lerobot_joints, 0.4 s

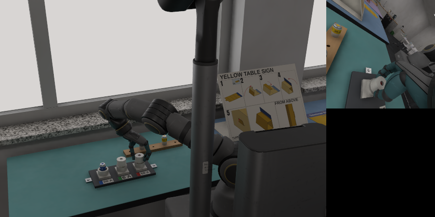R joints -59 60 -42 63 16 99 143, 438 215 55, 1 0 -100, -52 -85 -1, 26, tips 4 20 104, 21 56 104, 6 60 105. Torso joints 494. Base. Camera -775 436 792, 89 -23 -40, -25 -97 -1
{"j1.pos": -58.9, "j2.pos": 59.8, "j3.pos": -42.5, "j4.pos": 63.2, "j5.pos": 15.5, "j6.pos": 98.9, "j7.pos": 142.9, "grip.pos": 32, "thumb_x.pos": 3.9, "thumb_y.pos": 19.7, "thumb_z.pos": 103.7, "index_x.pos": 20.6, "index_y.pos": 56.3, "index_z.pos": 104.4, "middle_x.pos": 6.5, "middle_y.pos": 60.3, "middle_z.pos": 105.2, "t1.pos": 493.7, "forward.pos": 0.0, "left.pos": 0.0, "turn_left.pos": 0.0}

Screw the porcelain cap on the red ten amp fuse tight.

{"j1.pos": -59.1, "j2.pos": 59.2, "j3.pos": -42.7, "j4.pos": 63.3, "j5.pos": 15.2, "j6.pos": 99.4, "j7.pos": 142.6, "grip.pos": 42, "thumb_x.pos": 5.5, "thumb_y.pos": 13.6, "thumb_z.pos": 103.8, "index_x.pos": 20.2, "index_y.pos": 63.0, "index_z.pos": 104.6, "middle_x.pos": 4.6, "middle_y.pos": 65.8, "middle_z.pos": 105.3, "t1.pos": 493.7, "forward.pos": 0.1, "left.pos": 0.0, "turn_left.pos": 0.0}
